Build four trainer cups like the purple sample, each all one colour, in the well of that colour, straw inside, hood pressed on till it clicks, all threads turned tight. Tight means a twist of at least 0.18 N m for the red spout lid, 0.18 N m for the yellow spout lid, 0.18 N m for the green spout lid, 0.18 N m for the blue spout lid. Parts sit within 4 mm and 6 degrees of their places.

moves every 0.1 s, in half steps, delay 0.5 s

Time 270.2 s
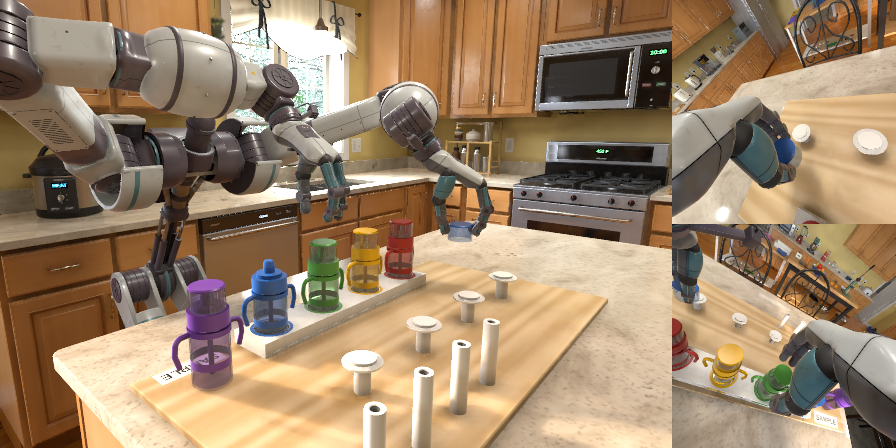C512 R488534460502600501563500423065t521515654i534600655m509601655e371472414 L565545485501600499400501503042t521474653i534411654m509411654e548477600

R405492443 L405492440500508500500e477480426
R404492444e384572517 L404494442500508500500e473482421
R402492443499500501500 L405496440501508501500e471486420
R402496443 L405500437500508503500e467488419
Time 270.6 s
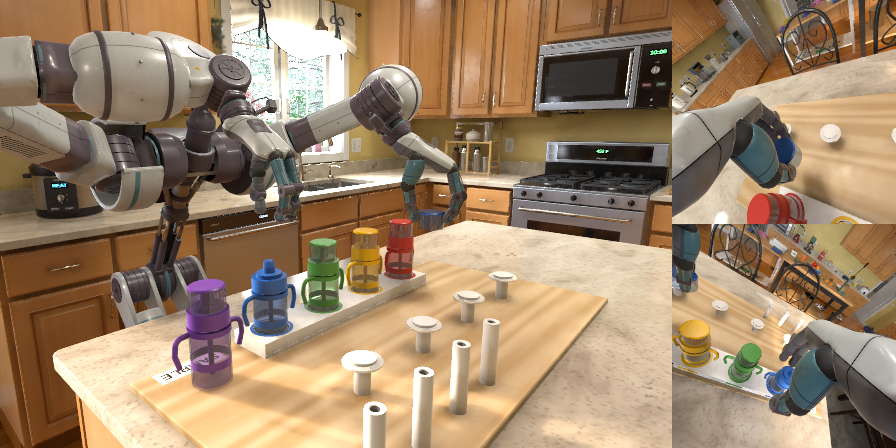C512 R467532449502600500563499423065t521515654i534600655m509601655e345483411 L546538473501600499401501510042t521474653i534411654m509411654e544470586

R405492443 L405500437499508501500e464490419
R407494444 L404500442500508500500e461492419
R412492447 L404500442500510500500e458494422
R422494454 L405502440499512501500e456498422
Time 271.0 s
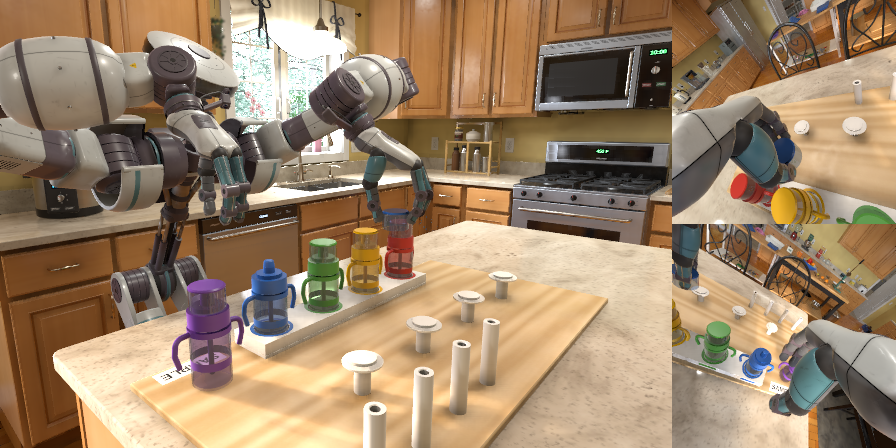C512 R446530437501600500563499423065t521515654i534600655m509601655e319497416 L525536461501600499401502516042t521474653i534411654m509411654e538467569

R443496467 L405506440499510501500e453500422
R466496478 L408506440e446498421
R484500490 L415512444500502500500e446502424
L427514452500502500500e452506435
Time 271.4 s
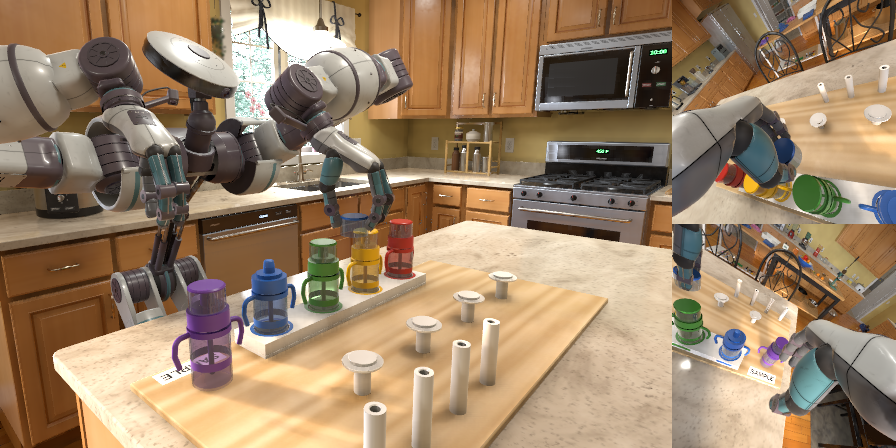C512 R426529424501600500563499423065t521515654i534600655m509601655e297509426 L504536447501600499402501522042t521474653i534411654m509411654e530464552

L448516467
L470516482499502501500
R501498501 L487510493
hold
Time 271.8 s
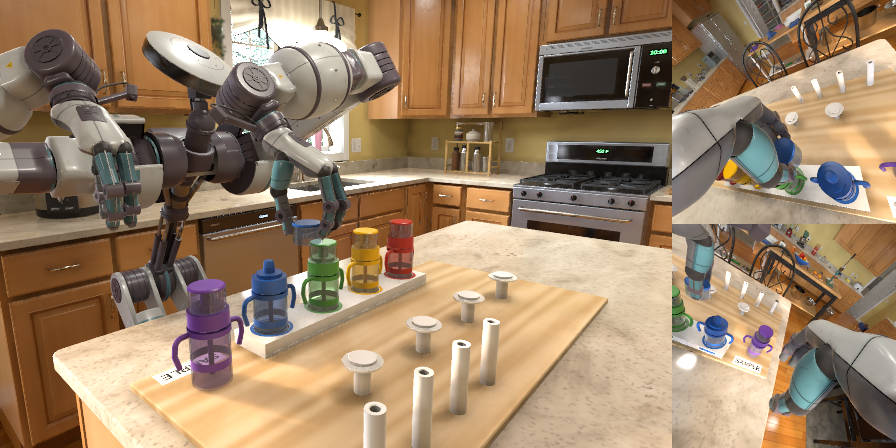C512 R415528418501600500563499423065t521515654i534600655m509601655e289515431 L484538435501600499404501527042t521474653i534411654m509411654e519465535

hold
hold
hold
L497510503
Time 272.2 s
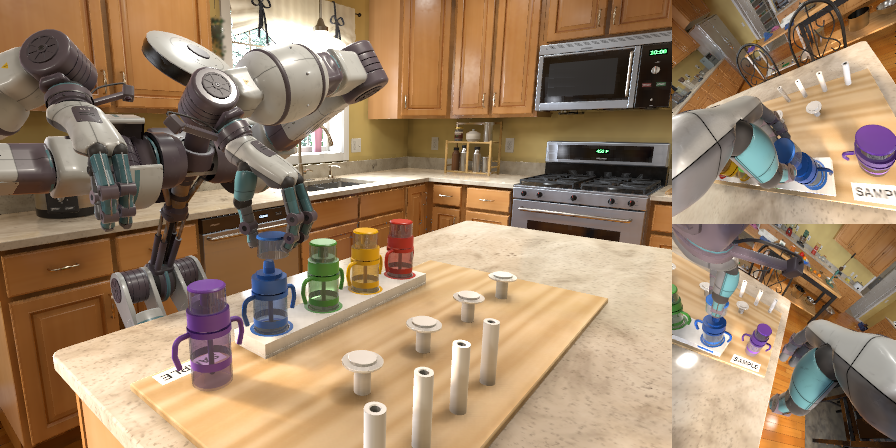C512 R414528418500600500563500423065t521515654i534600655m509601655e289515431 L474541428501600499404501528042t521474653i534411654m509411654e514466528

L495520509
L496528507
L497530503
L500528500
L500524500e497504494
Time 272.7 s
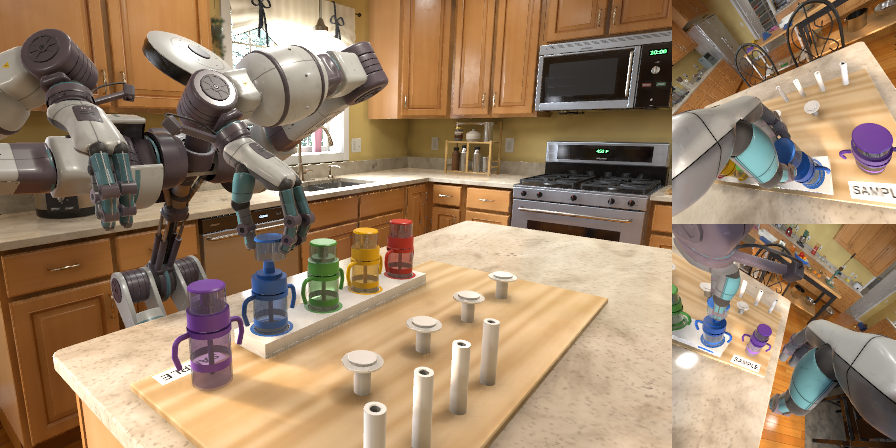C512 R415528418500600500563499423065t521515654i534600655m509601655e289515431 L474541428500600499404501528042t521474653i534411654m509411654e514467528

L500518500e497500497
L500516500e498504496
L500520500e501510496
L500524500e503514494
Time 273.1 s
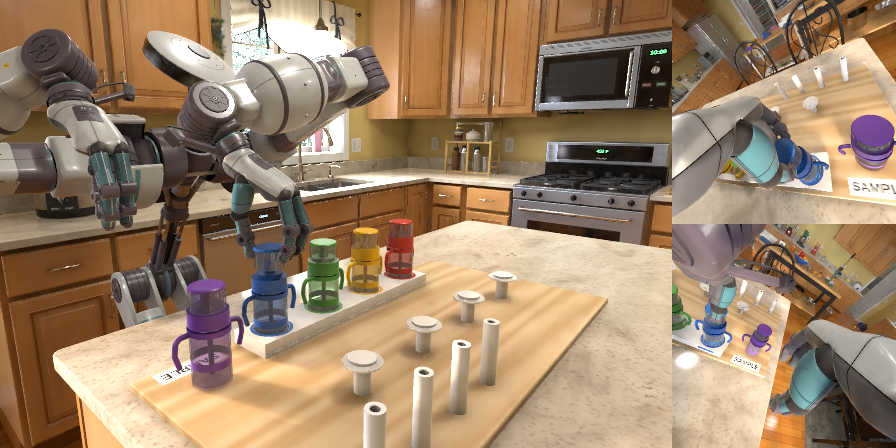C512 R415528418500600500563499423065t521515654i534600655m509601655e289515431 L473547429500600499404501528042t521474653i534411654m509411654e515470527

L500528500
L503532500
L501532501
hold
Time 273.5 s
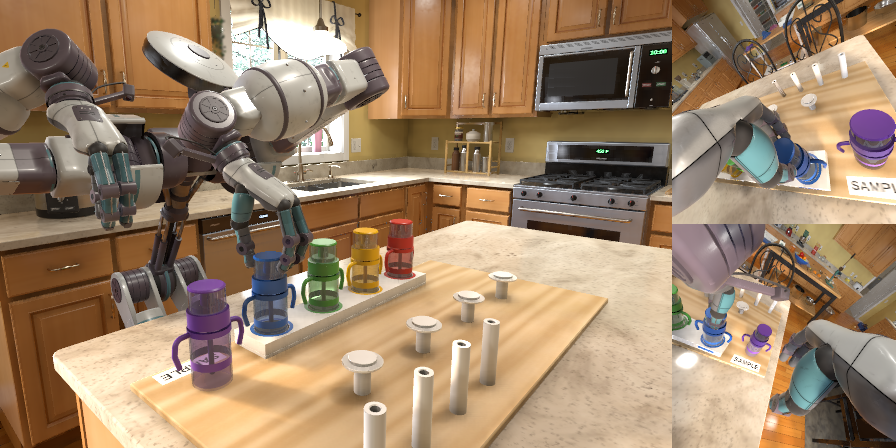C512 R414528418501600500563499423065t521515654i534600655m509601655e289515431 L473549429501600498404501528042t521473653i534411654m509411654e514470527

hold
L501522499t502473493i498514497m499512496
L500512500t501491498i499505499m500504499
L500504500t501500500i500499500m501500500
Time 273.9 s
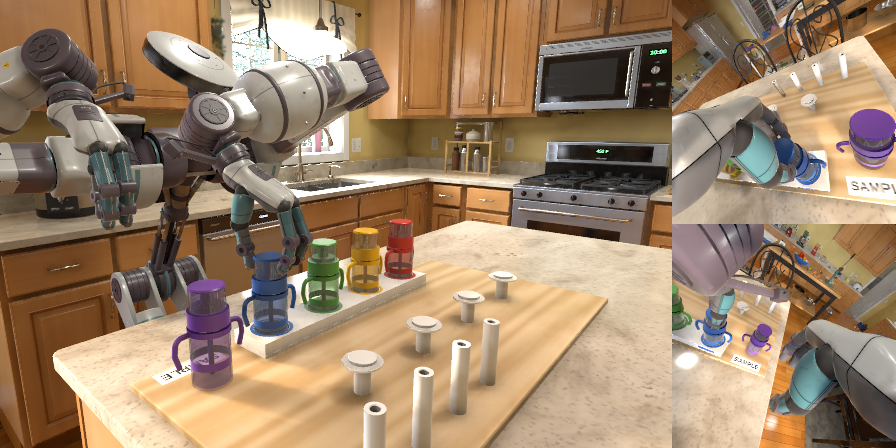C512 R414528418500600500563499423065t521515654i534600655m509601655e289515431 L473550429501600498404501528042t521474653i534411654m509412654e515470527

L500498500t500501500m500499500
L500496500i500499500
Lm500499500
R500500500 Lt500502500i500497500m500497500
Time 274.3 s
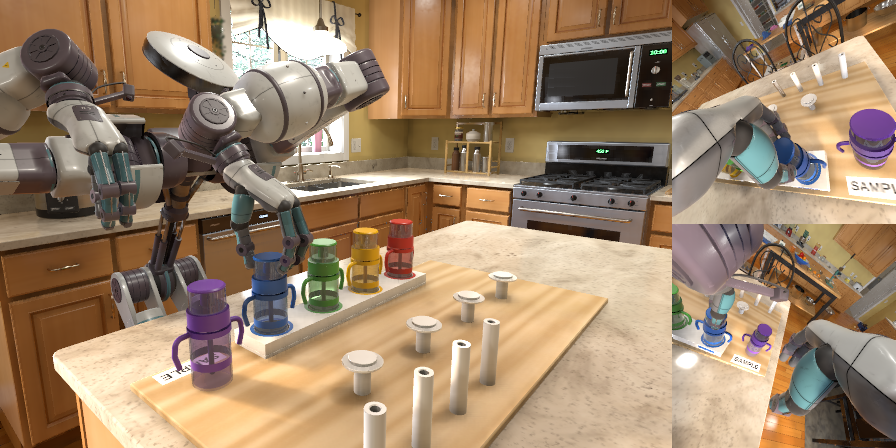C512 R414528418500600500563499423065t521515654i534600655m509601655e289515431 L473550429500600498404501528043t521475653i534411654m509411654e515470527

Lt500506500i500493500m500493500
L500498500t500509500i499490500m500490500
L500484500t500506500i499494500m500493500
L501466501e495478509
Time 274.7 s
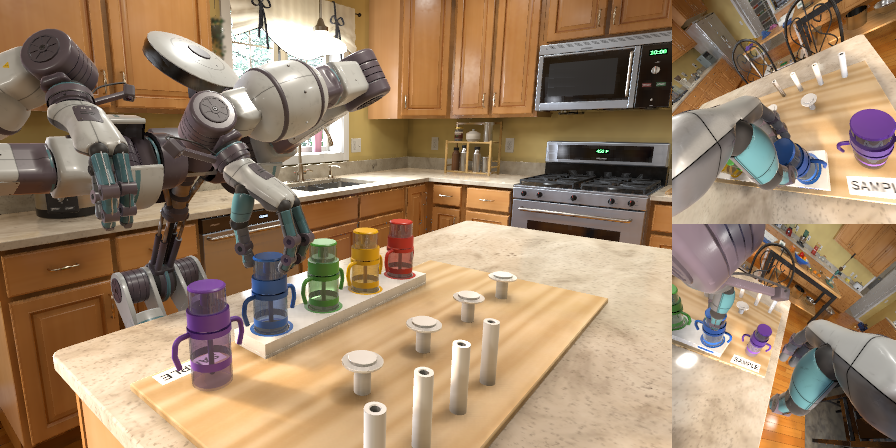C512 R415528418500600500563499423065t521515654i534600655m509601655e289515431 L473549429500600499404501528048t521477653i534409654m509409654e515470527

L503442514e496464521
L504428528e505460535
L507430551e517462549
L512444572e526464560
L515456583e531470569
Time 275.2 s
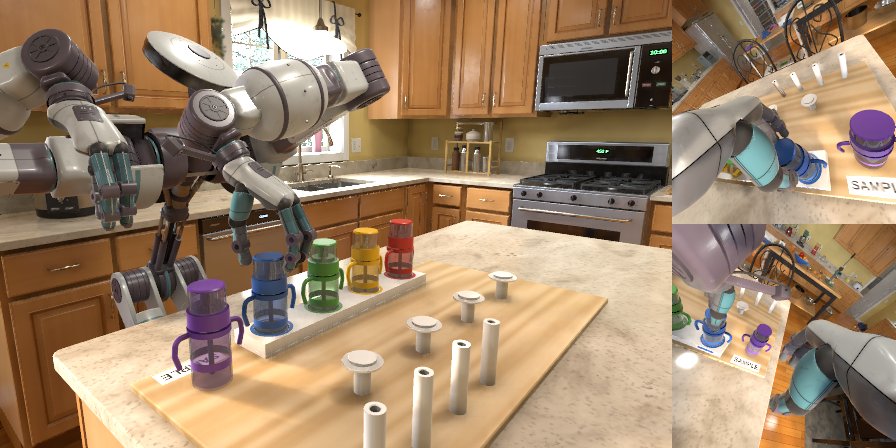C512 R415528418500600500563500423065t521515654i534600655m509601655e289515431 L473547429500600499404501528065t521484653i533400654m509400654e514468528

L515464586e531474571
L515472583
L512474575
L508482555
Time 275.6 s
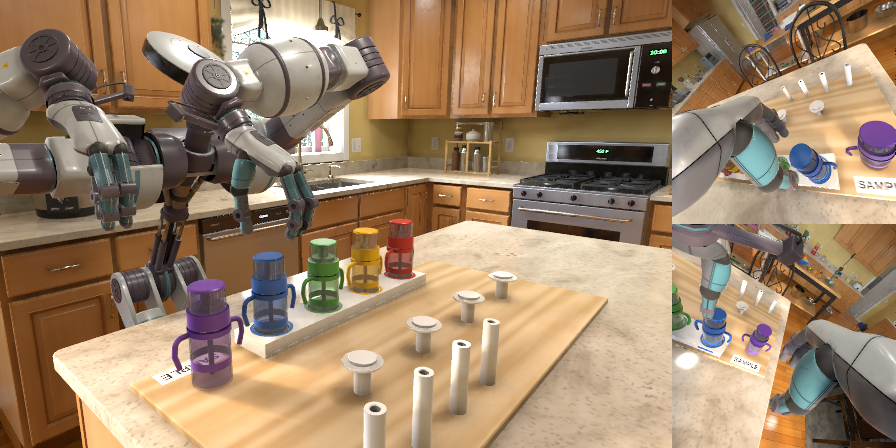C512 R414528418501600500563499423065t521515654i534600655m509601655e289515431 L474533437501600499404501528065t521485653i533400654m509399654e518460538

L505488535
L502494516
hold
hold
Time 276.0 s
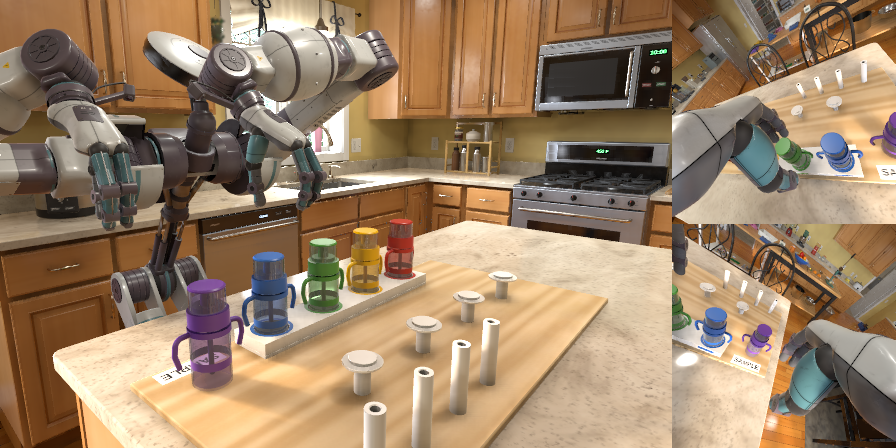C512 R415528418501600500563499423065t521515654i534600655m509601655e289515431 L477526455500600498404501528065t521485653i533400654m509399654e524456553

hold
hold
hold
hold
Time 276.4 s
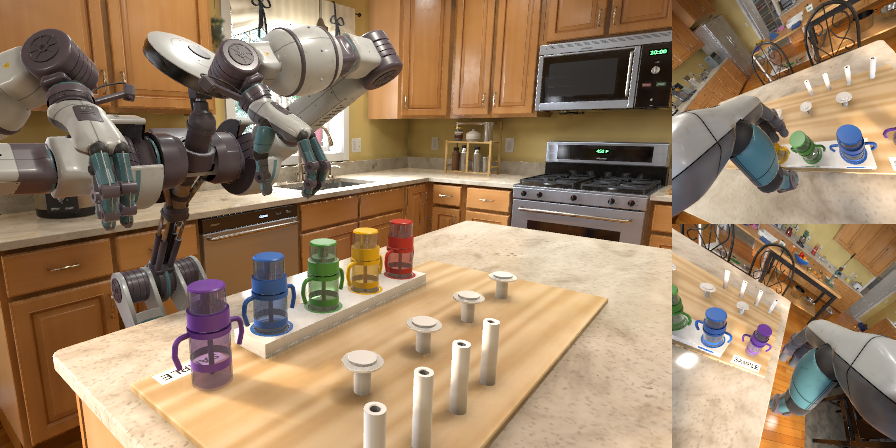C512 R415528418500600500563499423065t521515654i534600655m509601655e289515431 L478523462500600498404501528065t521485653i533400654m509399654e526455557

hold
hold
hold
hold
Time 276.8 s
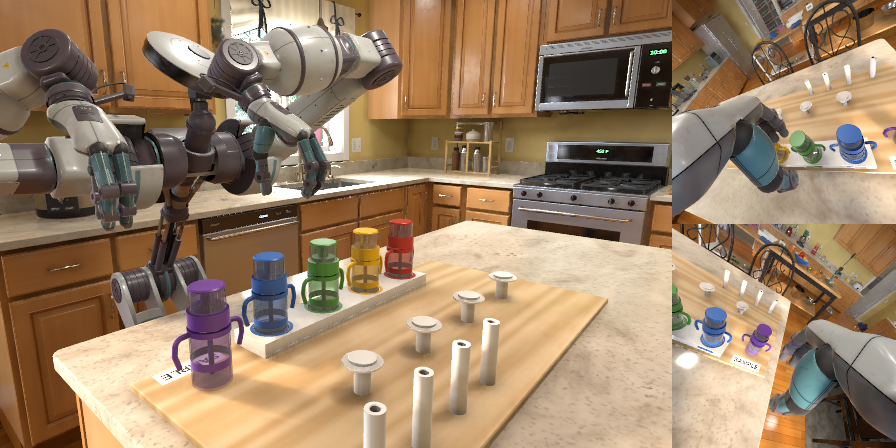C512 R415528418500600500563499423065t521515654i534600655m509601655e290515431 L478523461500600499404500528065t521485653i533400654m509399654e526455557

hold
hold
hold
hold
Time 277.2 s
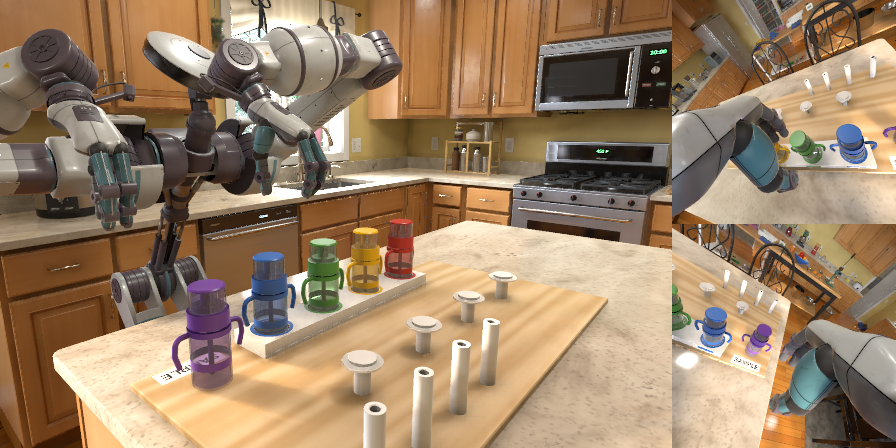C512 R415528418500600500563499423065t521515654i534600655m509601655e289515431 L478523461500600499404500528065t521485653i533400654m509399654e526455557

hold
hold
hold
hold
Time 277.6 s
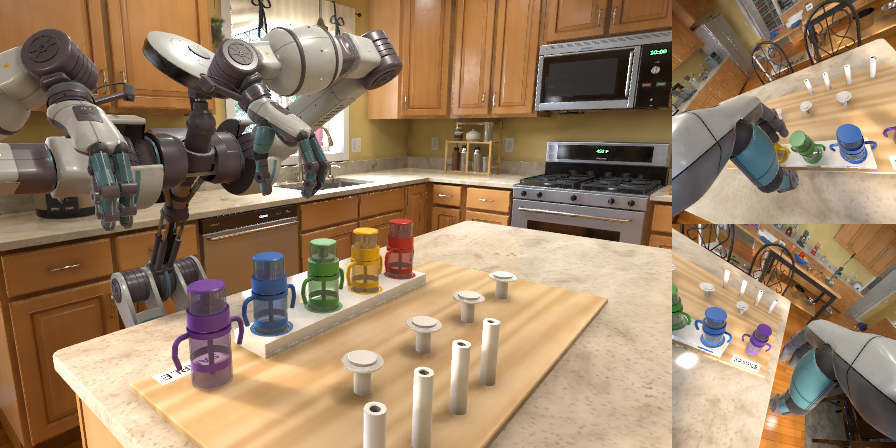C512 R415528418500600500563499423065t521515654i534600655m509601655e289515431 L478523461500600499404500528065t521485653i533400654m509399654e526455557

done
